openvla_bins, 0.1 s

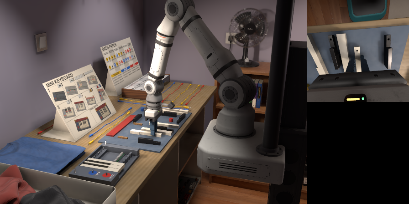R 2 140 1755, -1 95 32, -34 30 -89, 15. Base. Camera 718, 0 -95 -32

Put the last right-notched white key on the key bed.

128 120 125 128 128 128 0 128 128 128
